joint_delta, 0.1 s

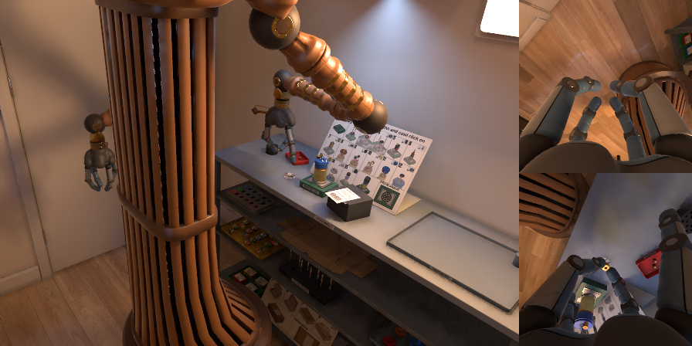R joints 24 53 -101 114 51 -95 104, 445 74 919, 1 1 -100, 97 -22 1, 9, tips 0 -13 179, 122 -1 175, 0 16 179, -116 0 177. L joints 44 44 127 102 -35 -76 20, -115 559 702, 0 0 -100, 98 17 0, 30, tips 0 25 179, 24 0 179, 0 -25 179, -25 0 179. Torso joints 483. Base. Camera -653 -1022 1589, 60 66 -45, 76 -65 5

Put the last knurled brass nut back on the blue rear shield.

R561519489553525476485491t500506497i500500500m500489494r500500500 L500500500498500502501501t500500501i500500500m500500500r500500500 T501 B500500500
